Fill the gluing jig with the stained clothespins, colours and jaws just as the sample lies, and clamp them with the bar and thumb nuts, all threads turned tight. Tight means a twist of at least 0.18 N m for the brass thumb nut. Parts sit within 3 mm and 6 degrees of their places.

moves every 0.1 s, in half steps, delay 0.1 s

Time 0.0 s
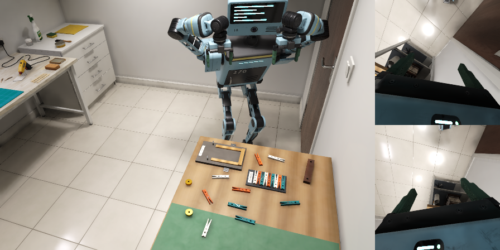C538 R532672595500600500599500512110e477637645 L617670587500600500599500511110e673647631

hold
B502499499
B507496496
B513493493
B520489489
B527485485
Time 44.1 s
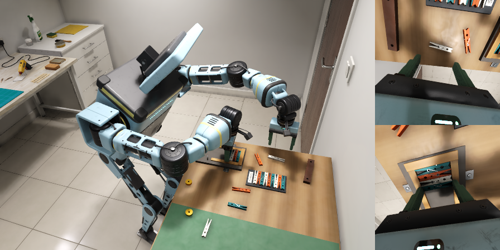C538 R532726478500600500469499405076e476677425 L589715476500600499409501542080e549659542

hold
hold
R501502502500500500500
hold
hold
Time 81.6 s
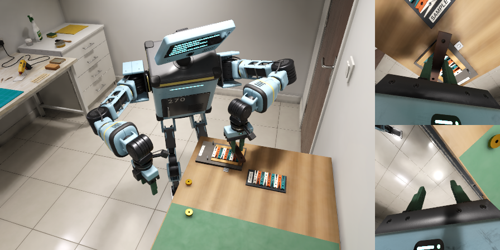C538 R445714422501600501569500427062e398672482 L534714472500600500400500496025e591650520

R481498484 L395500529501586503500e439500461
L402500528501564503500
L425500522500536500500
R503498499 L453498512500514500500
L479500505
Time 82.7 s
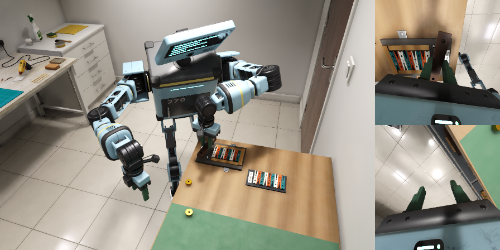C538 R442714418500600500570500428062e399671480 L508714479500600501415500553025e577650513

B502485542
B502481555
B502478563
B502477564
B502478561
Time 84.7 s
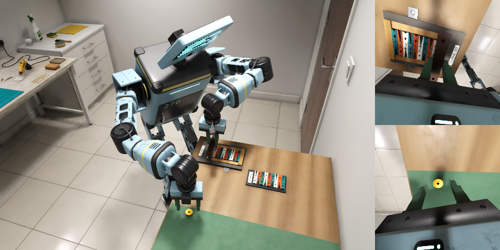C538 R486723405500600500600500497062e428676455 L513716484500600501405500532025e571652533

R501504501
hold
hold
hold
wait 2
R500504500501500501482 L501504501
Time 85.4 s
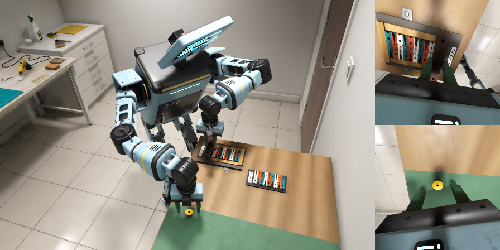C538 R487725405500600500600500498062e427676455 L512717484500600501405500532025e571652532

R501510499 L501506501499500499500
R501516499 L503508500
R500516500 L500508500
R500514500 L500510500
R500510500 L500508500
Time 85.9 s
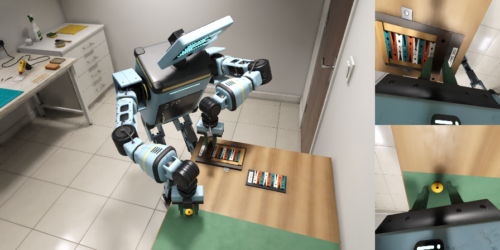C538 R487728405500600500600500498044e428677455 L512719484501600500405501532025e571653532

L500508500
L500506500
hold
hold
R500500500500500500472
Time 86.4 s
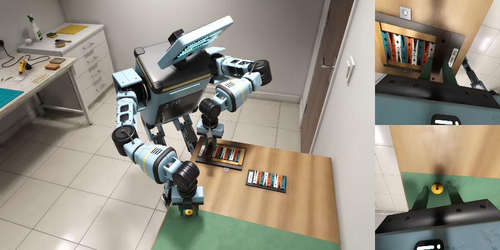C538 R487729405500600500600500498044e428678455 L512721484501600500405501532025e571653532

hold
hold
hold
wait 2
L500504500
L500508497
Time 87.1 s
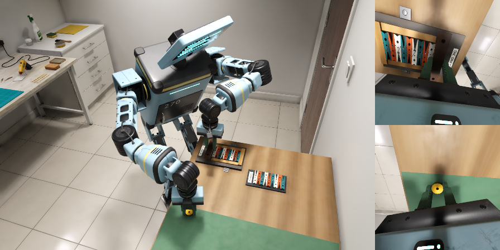C538 R487729405500600500600500498026e428678455 L512721484501600500405501532025e571653532

L500510497
L500506500
L503506503
L501504504
L501504504
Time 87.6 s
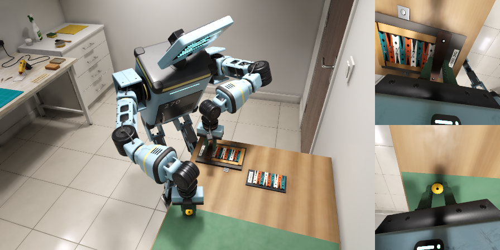C538 R487729405500600500600500498026e428678455 L512723484500600500405500532025e572654532

L503506503
L501508501
L500510500
hold
hold
R499502499
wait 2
L498508504
L498506507
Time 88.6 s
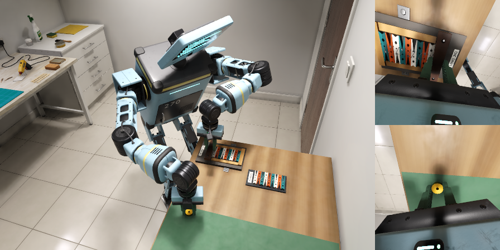C538 R487729405500600500600500498026e428678455 L512723484501600500405501532025e572655532

L498506504
L501506501
L503506497
L504506493
L499506496
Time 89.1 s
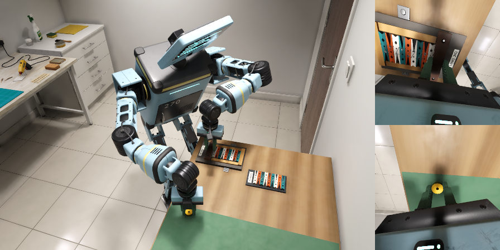C538 R487729405500600500600500498026e428678455 L512723484500600500405500532025e572655532

L494506497
L497506500
L503502503
L508500506
L510500505
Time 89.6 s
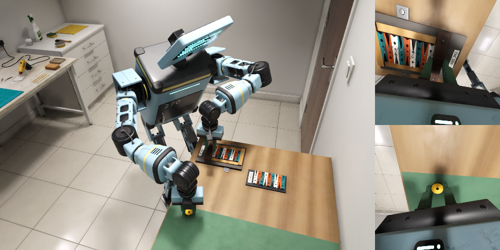C538 R487729405500600500600500498026e428678455 L512723484500600500405501532025e571655532

L506502503
L501504501501500499500
hold
L501504501
hold
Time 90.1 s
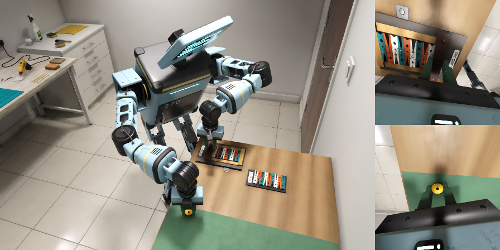C538 R486729405499600500600501498026e428678455 L512724484500600500405500532025e572655532

L501502501
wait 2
L501506501
L501510501
L501510501
L501506501e497494500
L501504501
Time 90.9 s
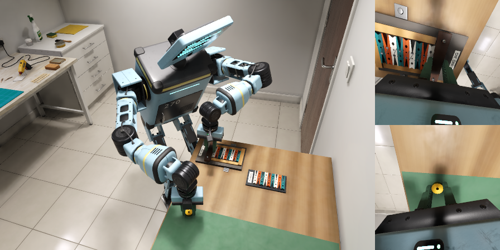C538 R487729405499600500600501498026e428678455 L512725484500600500405500532025e572656532

hold
hold
L501502501500500500510
L501502501500500500509
hold
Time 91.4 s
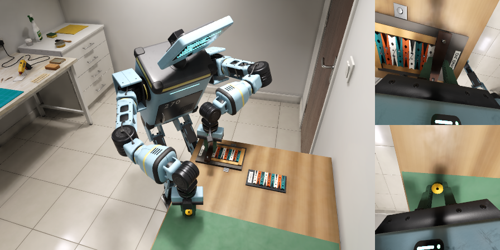C538 R487729405499600500600501498026e428678455 L512726484500600500405500532033e572655532

hold
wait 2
R500496500 L501482499500498500500
R500488500 L511464495500494500500
R500474500 L544454480500480500500
R501466499 L579456467500466500500
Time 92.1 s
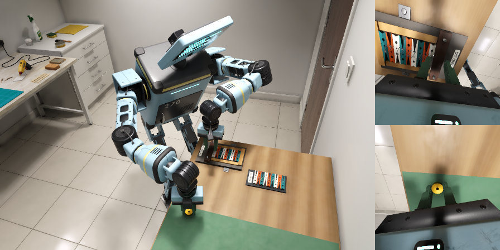C538 R487727405499600500600501498026e428677455 L514721483500600500404500528034e573653534

R503460500 L605470456500452500500
R504460504 L616488451500442500500
R505464511 L620498450500440500500
R505468520 L620500450500440500500
R506476527 L620500450500438500500
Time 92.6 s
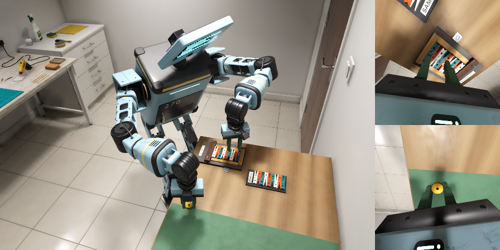C538 R487717407500600500600500498026e428672455 L544715471500600500402500479034e581654539

R510480531 L620500450499440499500
R513486537 L616500451499450499500
R512490539501500499500 L607500453499460499500
R512496539 L580500465499476499500
R512498539 L549500479
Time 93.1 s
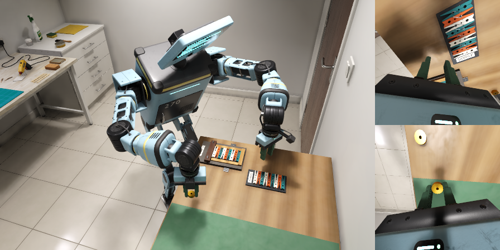C538 R490713416500600500600500498026e424671454 L575715459499600500422500437034e578659536

R513498537 L522500488
R513498537500498500500
R512500539500486500500
R512500539500470500500
R512500539501444499500
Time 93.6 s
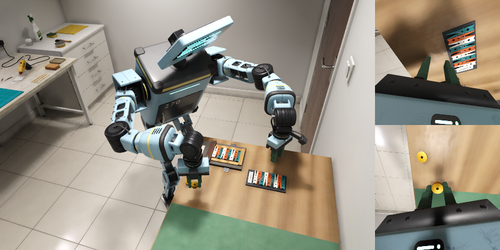C538 R494713426500600500600500506026e423672454 L579715457500600500423500436034e577660534

R512498539501418499500
R512500539500402500500
R513500537500398500500
R514500539500400500500
R514500539501408499500
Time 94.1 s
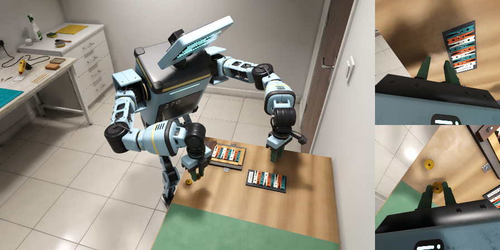C538 R497713436500600500571500570026e423673454 L579715457500600500423500436034e577660534

R512500539501432499500
R512498539500458500500e508494500
R512498539500480500500e511492500
R512500539
R512500539
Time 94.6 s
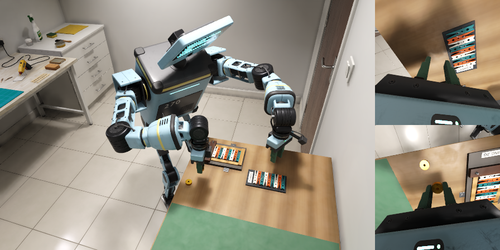C538 R500712446500600500524500597026e424672454 L579715457500600500423500436034e577660534

R513500537
R513500537
R512500539
R512500539
R512500539
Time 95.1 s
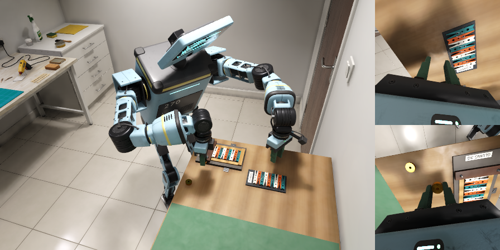C538 R503712457500600500524500597026e427673455 L579715457500600500423500436034e577660534

R512500539
R513502537
R513504537
R513508537
R510514531
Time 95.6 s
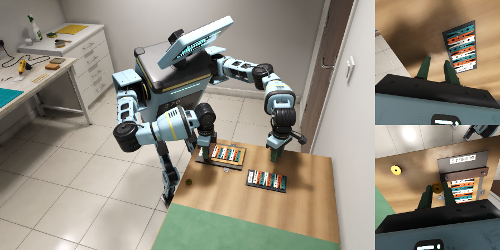C538 R507713467500600500524500597026e431673455 L579715457500600500423500436034e577660534

R508518526
R502516514
R501514504
hold
hold
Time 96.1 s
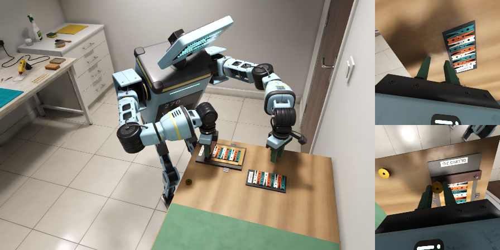C538 R508717473500600501524499597026e434675456 L579715457500600500423500436034e577660534

hold
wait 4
R497504500
R496510498499500501500
R497512500
R500510500
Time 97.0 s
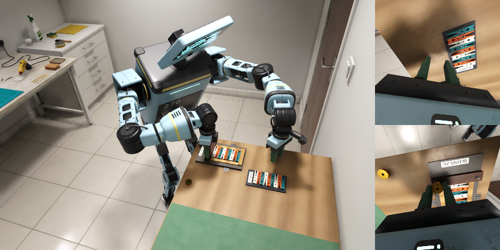C538 R508718472500600500524500597026e433676456 L579715457500600500423500436034e577660534

R500508500
R500508500
R500506500
R500506500
hold
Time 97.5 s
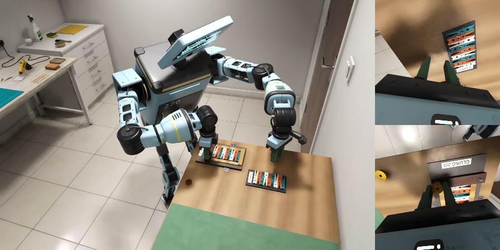C538 R508721472500600500524500597026e433677456 L579715457500600500423500436034e577660534

hold
hold
R500502500
R500506500
R500506500
R499506499500508500500
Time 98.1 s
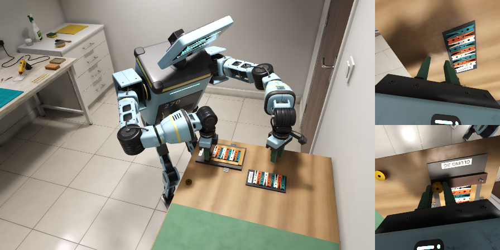C538 R508721473500600500524500597026e433677456 L579715457500600500423500436034e577660534

R499506499500546500500
R499506499500588500500
R499506499500608500500e500498500
R499506499500614500500
R499506499501614501500
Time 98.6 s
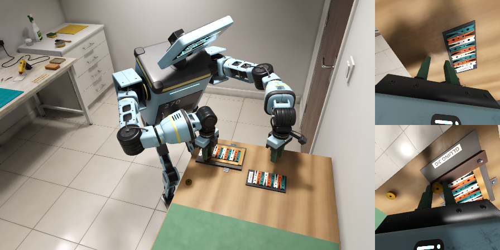C538 R508722473500600500577500563026e433677456 L579715457500600500423500436034e577660534

R499506499501614501500
R499506499499614501500
R499506499499614501500
R499506499500612500500
R499506499500612500500e500498500
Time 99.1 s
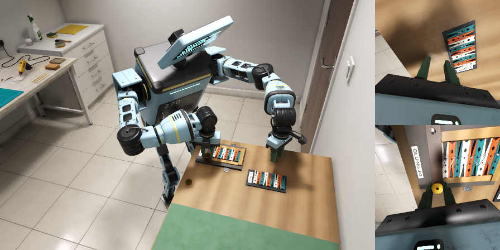C538 R508722472500600500593500464025e433678456 L579715457500600500423500436034e577660534

R499506499501614501500
R500504500501614501500
R500504500500614503500
R500504500500614503500
R499504499501614501500
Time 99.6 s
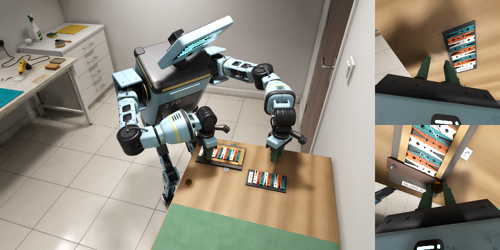C538 R508722473500600500516500401025e433678456 L579715457500600500423500436034e577660534

R499504499500614500500
R499504499500614500500
R499504499501614501500e500498500
R499504499501614501500
R499504499501614501500
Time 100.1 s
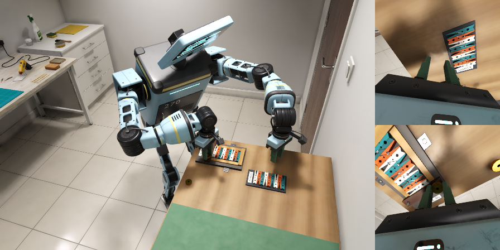C538 R508722473500600500422500437025e433679456 L579715457500600500423500436034e577660534

R499504499500614503500
R499504499500614503500
R499502499501614501500
R499502499501614501500
R499502499500612503500
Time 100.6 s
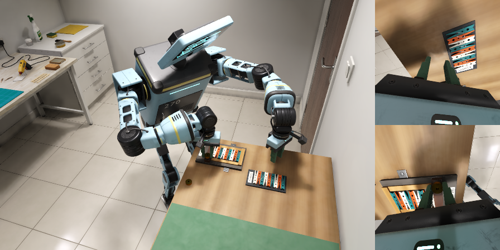C538 R508722473501600500407501537025e433680456 L579715457500600500423500436034e577660534

R499502499500604503500e500498500
R499502499501566501500
R499502499501524501500
hold
hold
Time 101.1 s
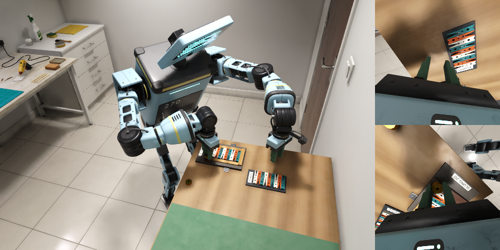C538 R508722473501600500445501583025e433680456 L579715457500600500423500436034e577660534

R499502499501452501511
R499500499501402501500
R499500499500384500500
R499500501500382500500
R499500501500382500500
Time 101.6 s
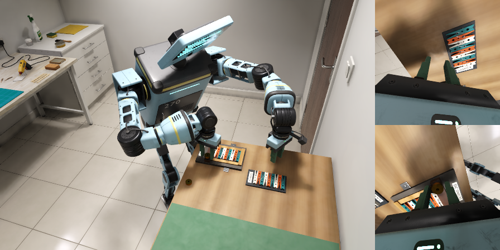C538 R508722472500600500405500530036e433680456 L579715457500600500423500436034e577660534

R500500500500382500500
R500500500501384499500
R500500500501384499500e496492498
R500500500500382500500
R500498500500382500500
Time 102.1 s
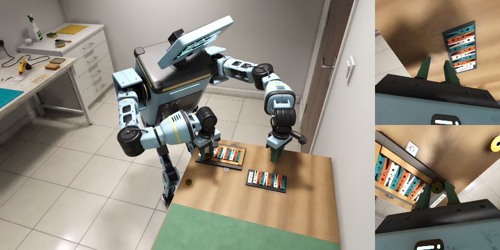C538 R508722472500600500430500429036e433678456 L579715457500600500423500436034e577660534

R500500500500384500500
R500500500501384499500
R500500500501382499500
R500500500500382497500
R500500500499384499500
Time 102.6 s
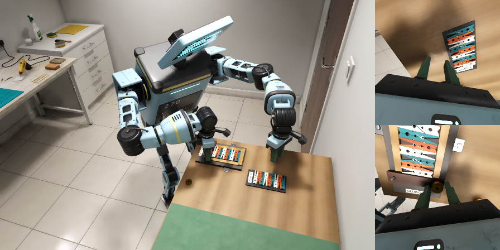C538 R508722473500600500532500405036e433679456 L579715457500600500423500436034e577660534

R500500500500384500500
R501500499500382500500e500492500
R501500499500382500500
R500500500500384500500
R499502501500384500500
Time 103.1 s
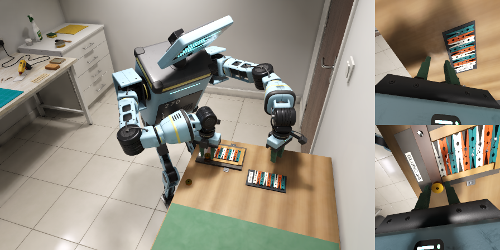C538 R508722472500600500597500474036e433678456 L579715457500600500423500436034e577660534

R500500500501382499500
R500500500501382499500
R500500500500384500500
R500500500500384500500
R501500501500382500500
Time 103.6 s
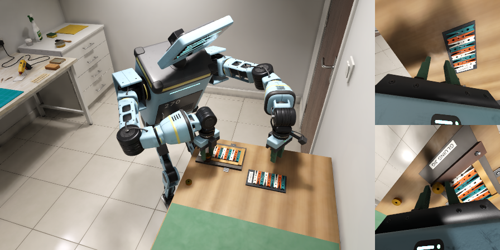C538 R508722472500600500559500581036e433678456 L579715457500600500423500436034e577660534

R500500500500398500480
R500500500500480500500e503492500
R500500500500568500500
R501500499500610500500
R500500497499618501500
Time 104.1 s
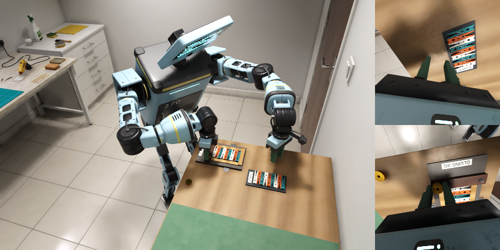C538 R508722473500600500544500590025e433678456 L579715457500600500423500436034e577660534

R500500497499618501500
R500500497500618500500
R500500497499616501500
R500500497499616501500e500496500
R499500499500618500500
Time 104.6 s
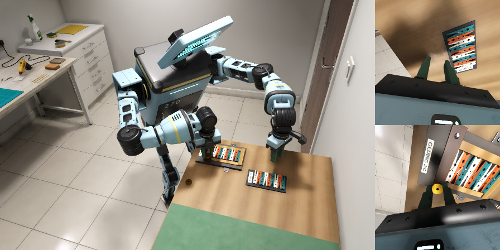C538 R508722473500600500600500503025e433678456 L579715457500600500423500436034e577660534

R499500499500618503500
R497500497500618503500
R497500497500618500500
R497500497500618500500
R499500499501618501500e503496500
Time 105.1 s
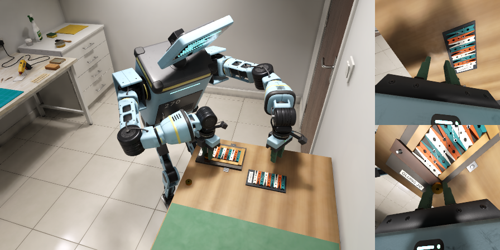C538 R508722473501600500557500418025e433679456 L579715457500600500423500436034e577660534

R499500499500618503500
R497500500501616501500
R497500500501616501500
R497500500501618501500
R497500500501618501500 L500500500
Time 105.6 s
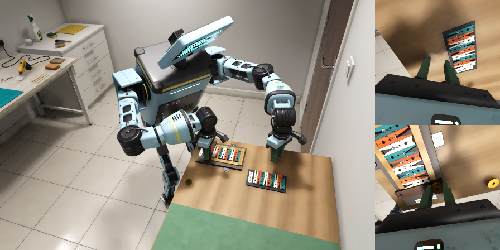C538 R508722473500600500453500412025e433679456 L579715457500600500423500436034e577660534

R497500500501618501500
R497500500501618501500e500496500
R499500501501616501500
R499500501501616501500
R499500501501618501500
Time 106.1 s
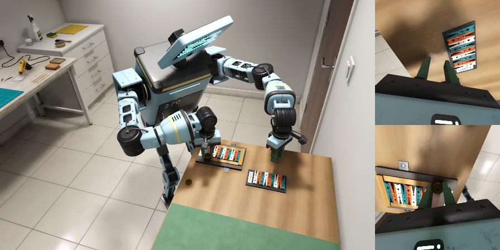C538 R508722472501600500401501513025e433679456 L579715457500600500423500436034e577660534

R499500501501618501500
R500500500501608501500
R500500500501568501500
R500500500501526501500
hold
